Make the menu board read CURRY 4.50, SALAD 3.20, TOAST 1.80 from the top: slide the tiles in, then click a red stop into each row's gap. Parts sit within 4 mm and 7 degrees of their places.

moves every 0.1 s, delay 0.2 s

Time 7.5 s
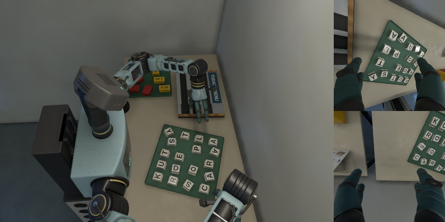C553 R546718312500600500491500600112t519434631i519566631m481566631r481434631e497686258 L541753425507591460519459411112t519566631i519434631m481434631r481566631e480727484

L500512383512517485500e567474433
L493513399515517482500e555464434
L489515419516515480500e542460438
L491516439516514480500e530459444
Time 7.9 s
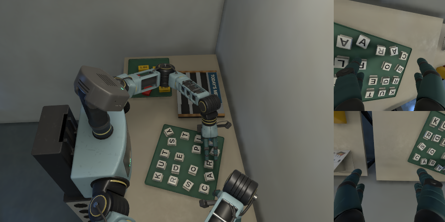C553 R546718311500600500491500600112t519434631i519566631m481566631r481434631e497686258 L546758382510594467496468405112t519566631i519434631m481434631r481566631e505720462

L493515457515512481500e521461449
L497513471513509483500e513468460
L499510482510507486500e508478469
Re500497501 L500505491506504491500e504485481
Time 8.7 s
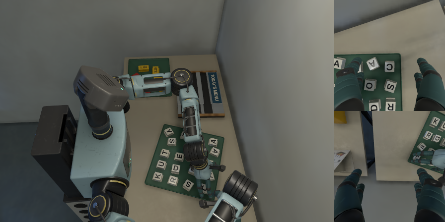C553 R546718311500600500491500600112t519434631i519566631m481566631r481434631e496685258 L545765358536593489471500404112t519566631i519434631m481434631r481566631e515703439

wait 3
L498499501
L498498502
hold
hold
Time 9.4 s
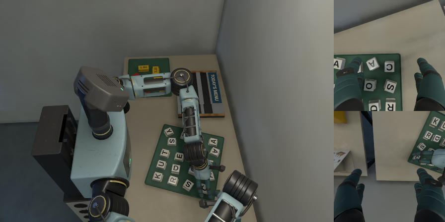C553 R546718311500600500491500600112t519434631i519566631m481566631r481434631e496685258 L545765358536593489471500404112t519566631i519434631m481434631r481566631e515703439

hold
L499500501t500494500i500506500m500506500r500494500
L498501501t500488500i500512500m500512500r500488500
L498503501t500488500i500512500m500512500r500488500
L498504501t500489500i500511500m500511500r500489500
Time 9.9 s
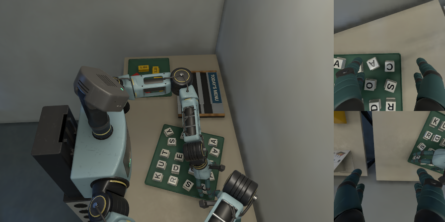C553 R546718311500600500491500600112t519434631i519566631m481566631r481434631e496685258 L545765358536593489471500404105t519560631i519439631m481439631r481561631e515703440

L499505501t500489500i500511500m500511500r500489500
L499506501t500489500i500511500m500511500r500489500
L499507501t500489500i500511500m500511500r500489500
L499507501t500489500i500511500m500511500r500489500
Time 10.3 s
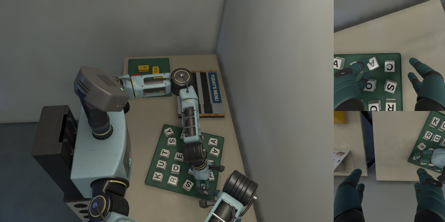C553 R546718311500600500491500600112t519434631i519566631m481566631r481434631e496685258 L544767358536593489471500404077t519546631i519453631m481453631r481547631e515704440

L499507501t500489500i500511500m500511500r500489500
L499507501t500495500i500511500m500511500r500489500
L499507500t500495500i500505500m500505500r500495500
L499507500i500505500m500505500r500495500
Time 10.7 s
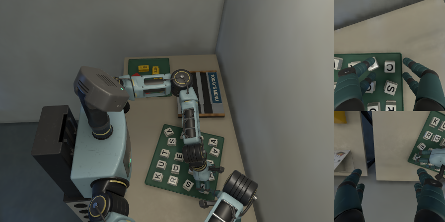C553 R546718311500600500491500600112t519434631i519566631m481566631r481434631e496685258 L544770358536593489471500404053t519533631i519465632m481465632r481535632e515706439

L499507501t500492498i500510498m500510498r500490498
L499507501t500499499i500502499m500502499r500498499
L499507501
L499507501t500502501
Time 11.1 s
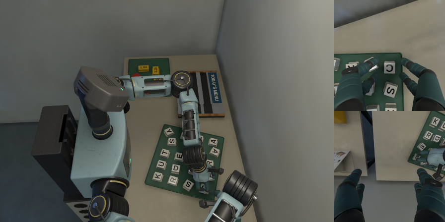C553 R546718311500600500491500600112t519434631i519566631m481566631r481434631e496685258 L545772358536593489471500404039t519528630i519473631m481473631r481527631e515707439

L499507501i500499501m500499501
L499507501
L499506501
L499505501500501499500
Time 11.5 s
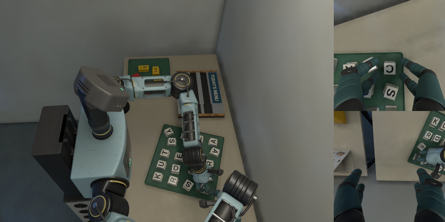C553 R546718311500600500491500600112t519434631i519566631m481566631r481434631e496685258 L545775358536593489471500404044t519530631i519470631m481470631r481530631e515708439

L499503501
L499502501
L499501501500500500500
hold
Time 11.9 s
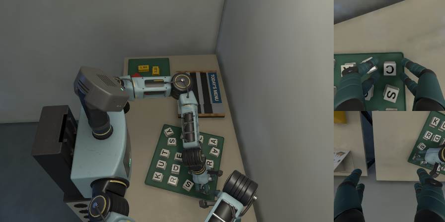C553 R546718311500600500491500600112t519434631i519566631m481566631r481434631e496685258 L545777358536593489470500405044t519530631i519470631m481470631r481530631e515709439

hold
hold
L498506500
L498514499e500505496
L499519499e500508495
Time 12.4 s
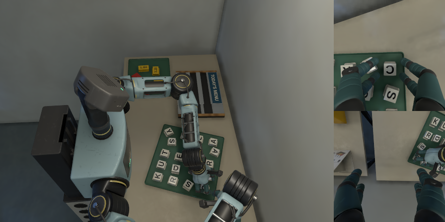C553 R546718311500600500491500600112t519434631i519566631m481566631r481434631e496685258 L545777358536593489470500405044t519530631i519470631m481470631r481530631e515710439

L499519500e500507495
L498516501500500500500
L499511501
hold
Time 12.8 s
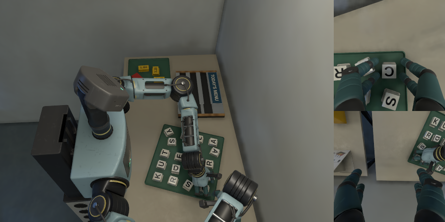C553 R546718311500600500491500600112t519434631i519566631m481566631r481434631e496685258 L544784358536593489470500405044t519530631i519470631m481470631r481530631e515712437

L499502501
hold
hold
hold
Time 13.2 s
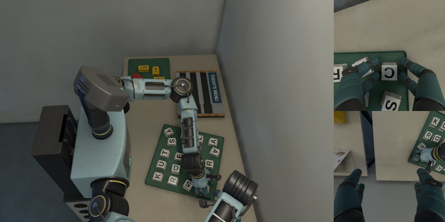C553 R546718311500600500491500600112t519434631i519566631m481566631r481434631e496685258 L544785358536593489470500405044t519530631i519470631m481470631r481530631e515713437

Lt500495500i500506500m500506500r500496501
hold
Lt500495500i500506500m500506500r500496501
Lt500495500i500505500m500505500r500495500
Lt500496500r500494500
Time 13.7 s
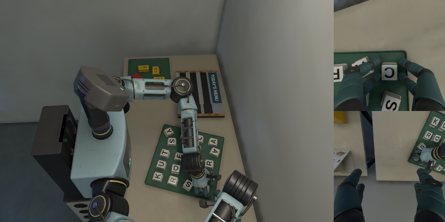C553 R546718311500600500491500600112t519434631i519566631m481566631r481434631e496685258 L544785358536593489470500405034t519525631i519475631m481475631r481527631e515713437

Lt500498500i500504499m500505499r500495499
Lt500496498i500508497m500510497r500491497
Lt500499500i500501500m500503499r500496499
L499494501m500503499r500495499
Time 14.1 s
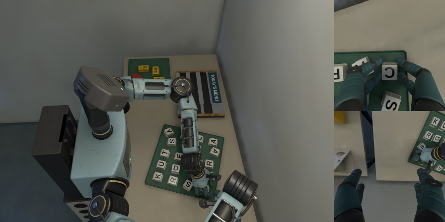C553 R546718311500600500491500600112t519434631i519566631m481566631r481434631e496685258 L544785358536593489470500405023t519520630i519482630m481477631r481525631e515713437

L499483501i500497501m500503499r500494500
L499475504500504500500m500505499
L500472511500511500500r500493499
L501476522500521500500m500506499
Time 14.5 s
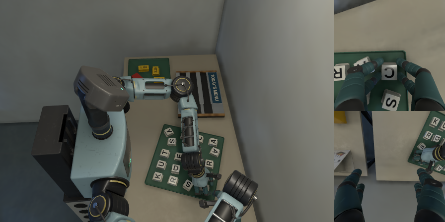C553 R546718311500600500491500600112t519434631i519566631m481566631r481434631e496685258 L544781358536593489469500405025t519521631i519480631m481476631r481524632e515711438

L504480534500531500500m500507499r500492498e489484548
L505486547500538500500e482487559
L506491558500542500500m500508498r500491498e474491564
L507494565500544500500m500509498e468497564
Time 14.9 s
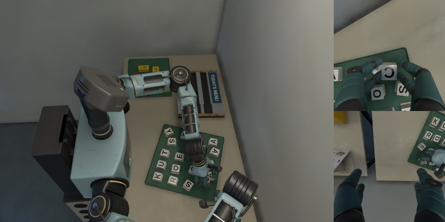C553 R546718311500600500491500600112t519434631i519566631m481566631r481434631e496686258 L545774370529593477437501423026t519521631i519479631m481476632r481524632e511706452

L507497568500544500500r500491498e465501557
L508499569500544501500m500510498r500490497e466504547
L508500568500544501500e470506536
L508500568500544501500m500511497e476506526
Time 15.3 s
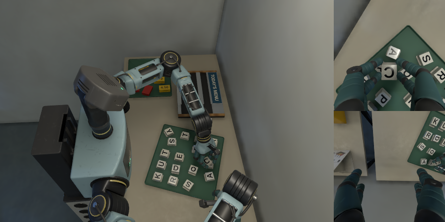C553 R546718311500600500491500600112t519434631i519566631m481566631r481434631e496686258 L547773390516593467409501458026t519521631i519479631m481476632r481523632e500705472

L508500568500544500500m500512497r500489497
L507500568500544500500
L507500567500544501500m500513497
L507500567500544501500m500513496r500488497
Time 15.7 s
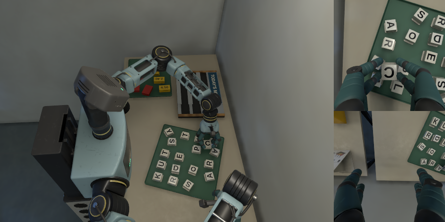C553 R546718312500600500491500600112t519434631i519566631m481566631r481434631e496686258 L550773415495593463401501515026t519521631i519479631m481476632r481523632e492708480

L507500567501544501500m500514496r500488496e506502494
L507500567501544500500r500487496e510499491
L507500566501544500500m500515496
L506501566501544500500m500515495
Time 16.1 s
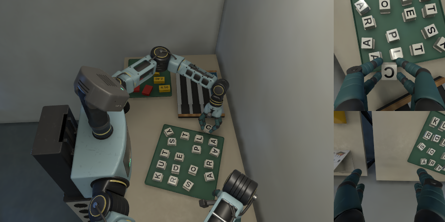C553 R546718312500600500491500600112t519434631i519566631m481566631r481434631e496685258 L552773438477593470421501562026t519521631i519479631m481476632r481523632e492709480

L506502566501544500500r500486496
L505505562502544500500m500516495
L504508554502544500500m500516495r500485495
L503509543502540500500
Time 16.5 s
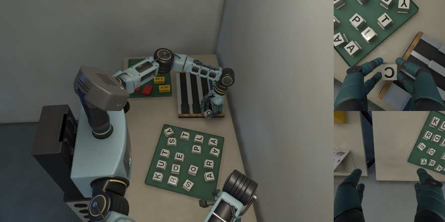C553 R546718312500600500491500600112t519434631i519566631m481566631r481434631e496685258 L554773458467593482456502590026t519521631i519479631m481477632r481523632e496709476

L502509531502531500500m500517494r500484495
L501508519502521500500
L500505509m500518494r500483495
L499502504
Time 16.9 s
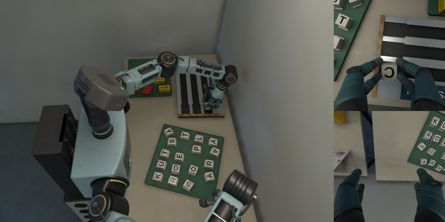C553 R546718312500600500491500600112t519434631i519566631m481566631r481434631e496685258 L555777470463593497494501600026t519521631i519479631m481477631r481523632e500711472

Lm500518494r500482494
hold
Lm500519494
Lm500519493r500481494
Lm500520493
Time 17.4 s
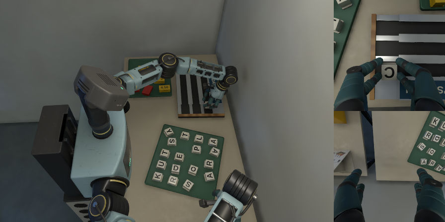C553 R546718312500600500491500600112t519434631i519566631m481566631r481434631e496685258 L555777472463593499498500600026t519521631i519479631m481477631r481523632e500711471

L498499499r500480493
L498499498
hold
Lm500521493r500479493
Lr500479492
Lr500478492
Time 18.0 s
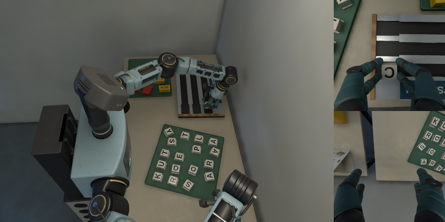C553 R546718312500600500491500600112t519434631i519566631m481566631r481434631e496685258 L555777471463593499498500600026t519521631i519479631m481477631r481523631e500711472

Lm500522492
L499501500t500504500i500496500m500519493r500481493
L499506499
L499512499500501500500m500518493r500482493e504503494
L499514499
L500512499
L499509499m500517493
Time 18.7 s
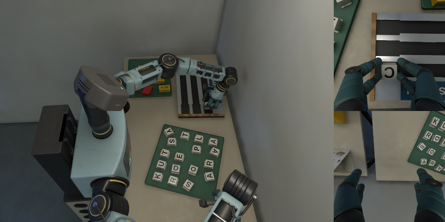C553 R546718312500600500491500600112t519434631i519566631m481566631r481434631e496685258 L555781471462593499498500600033t519525631i519476631m481477631r481523631e501712471

L499506500r500483493
L499503500
L499501500m500517494
Lr500483494
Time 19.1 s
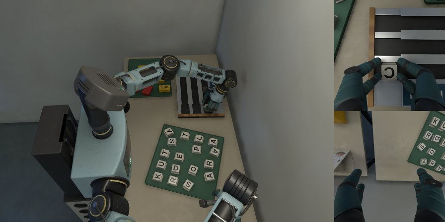C553 R546718312500600500491500600112t519434631i519566631m481566631r481434631e496685258 L555783471462593499498500600033t519525631i519475631m481477630r481523630e501713470

Lr500484495
Lm500516495
hold
L498500503t500501500i500499500m500514496r500486496
L498500509
L498500519t500501500m500513496r500487496
L498500528i500499500
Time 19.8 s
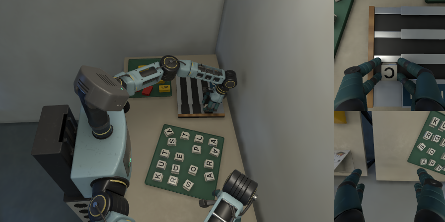C553 R546718312500600500491500600112t519434631i519566631m481566631r481434631e496685258 L555783471463593499498500600034t519525631i519475631m481477630r481523630e501713470

L498500533m500512497r500488497
L498500532
L498500524m500511497
Lr500489497
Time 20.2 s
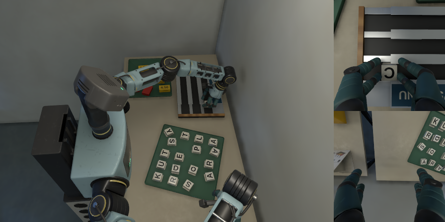C553 R546718312500600500491500600112t519434631i519566631m481566631r481434631e496685258 L555783480462593499498501600036t519526631i519474631m481476630r481523630e502714468

Lm500510497r500490498
hold
Lm500510498
Lm500509498r500491498
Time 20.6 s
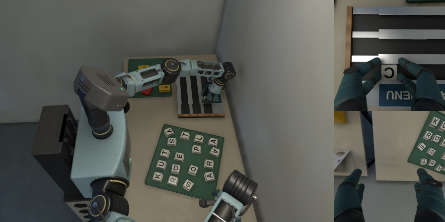C553 R546718311500600500491500600112t519434631i519566631m481566631r481434631e496685258 L555783485463593499498500600036t519526631i519474631m481476631r481523631e503715467

Lt500503500i500497500m500506499r500495499
L498500500m500505499r500496499
Lm500504499r500497499
Lm500503499r500498499
Lr500498499
Lm500502499r500499500
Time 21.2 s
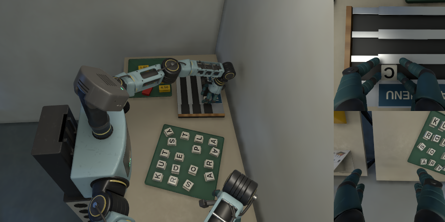C553 R546718312500600500491500600112t519434631i519566631m481566631r481434631e496685258 L555783485463593499498500600041t519529631i519471631m481475630r481524630e503715467

L498498499m500501500r500500499
L499489499m500500499r500501500
L498479498m500499500r500501500
L495475494500501500500m500499500r500502501
L489477487500502500500m500497501r500503501
L483483477500503500500m500496501e480486524
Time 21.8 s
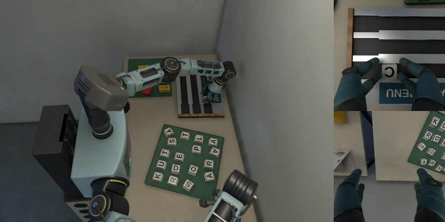C553 R546718312500600500491500600112t519434631i519566631m481566631r481434631e496685258 L555779485463593500498500600041t519529631i519471631m481475630r481526630e501712470

L476487467499503500500r500502500e479485525
L468492457499504501500e476489524
L463494449499504501500e478492521
L461497444499504501500
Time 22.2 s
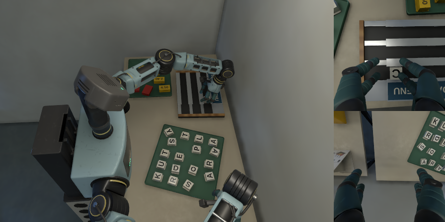C553 R546718312500600500491500600112t519434631i519566631m481566631r481434631e496685258 L550774477463593501502499600041t519529631i519471631m481472631r481528631e493707479

L460499442499504501500
L460499442499504501500
L460499442499504501500
L460499443499504501500
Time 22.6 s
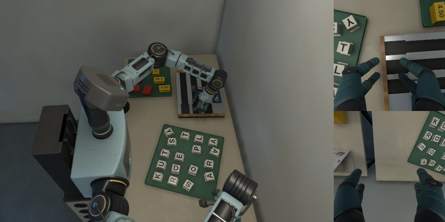C553 R546718312500600500491500600112t519434631i519566631m481566631r481434631e496686258 L537773458464593504507499600041t519529631i519471631m481471631r481529631e487706484

L460500442498504501500
L460500442498504501500e509499494
L460500442498504501500
L460500443499504501500
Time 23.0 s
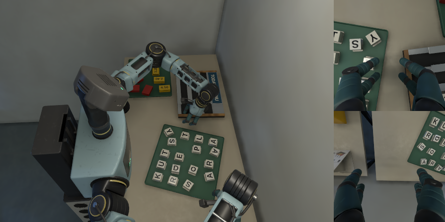C553 R546718312500600500491500600112t519434631i519566631m481566631r481434631e496686258 L523773436464593506513499599041t519529631i519471631m481471631r481529631e487707484

L460500443499504501500
L460500442499504501500
L460500442499504501500
L460501442499504501500
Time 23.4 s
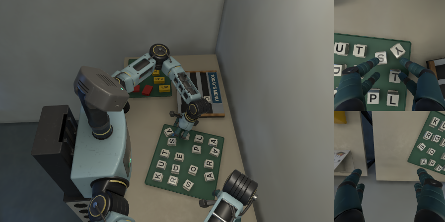C553 R546718312500600500491500600112t519434631i519566631m481566631r481434631e496686258 L511773419464593507518499598041t519529631i519471631m481471631r481529631e493707479

L460503444499504501500e530507462
L464505449499504501500e528506460
L469508457499504501500
L477509468499503501500
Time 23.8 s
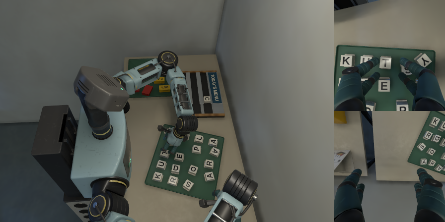C553 R546718311500600500491500600112t519434631i519566631m481566631r481434631e496685258 L498773400464593509523499597041t519529631i519471631m481471631r481529631e504709467

L484509478499503500500
L491506488
L495503495
L498501499499500500500
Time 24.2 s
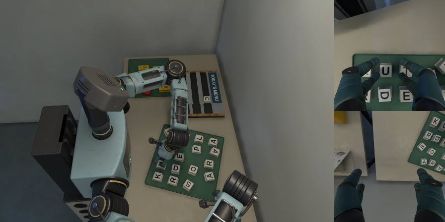C553 R546718311500600500491500600112t519434631i519566631m481566631r481434631e496685258 L491776389464593511527499596041t519529631i519471631m481471631r481529631e509711458

hold
hold
hold
hold
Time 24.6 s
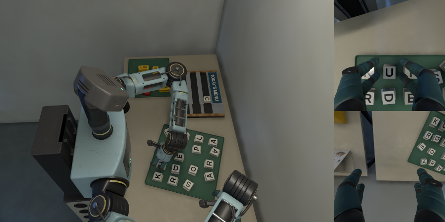C553 R546718311500600500491500600112t519434631i519566631m481566631r481434631e496685258 L491777388464593510527500596041t519529631i519471631m481471631r481529631e509712458

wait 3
L500507501
L500514502
L499520501
L499520501
L499516500
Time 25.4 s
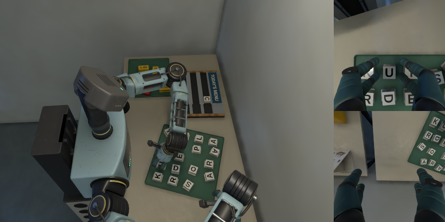C553 R546718311500600500491500600112t519434631i519566631m481566631r481434631e496685258 L491780389464593510527500596041t519529631i519471631m481471631r481529631e508714458

L499511501
hold
hold
hold
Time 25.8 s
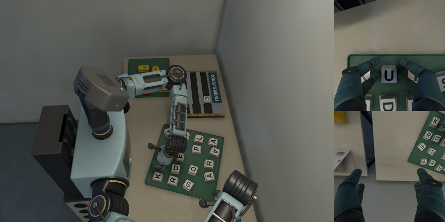C553 R546718311500600500491500600112t519434631i519566631m481566631r481434631e496685258 L491785389464593510527500596041t519529631i519471631m481471631r481529631e508716457

hold
Lt500495500i500505500m500505500r500495500
hold
Lt500495500i500505500m500505500
Lt500496500i500505500m500505500r500495500
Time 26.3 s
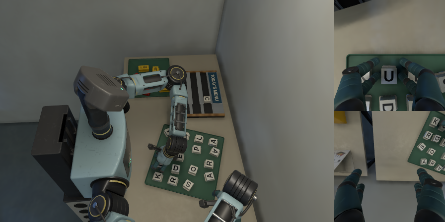C553 R546718311500600500491500600112t519434631i519566631m481566631r481434631e496685258 L491785389464593510527500596035t519525631i519474631m481474631r481526631e508716457

Lt500497499i500504499m500504499r500496499
Lt500495498i500508497m500509497r500491497
Lm500510497r500490497
Lt500497499
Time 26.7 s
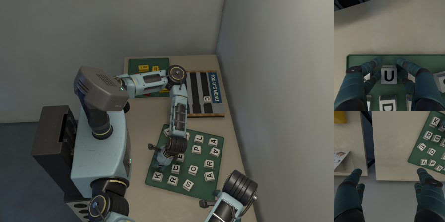C553 R546718311500600500491500600112t519434631i519566631m481566631r481434631e496685258 L491785389464593510527500596025t519521630i519480630m481476631r481524631e508716457

L499494501i500503500r500491498
L499484501i500501500
L501476503500496500500
L504473507500489500500
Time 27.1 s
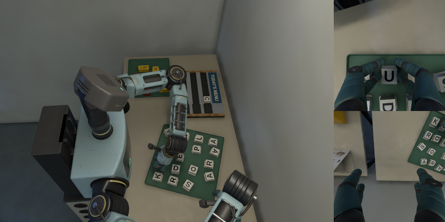C553 R546718311500600500491500600112t519434631i519566631m481566631r481434631e496685258 L491783389464593510527500596017t519518629i519485629m481476631r481524631e508715458

L510476514500479500500
L516481521500468500500e478487538
L522487529500460501500
L528492536500456501500
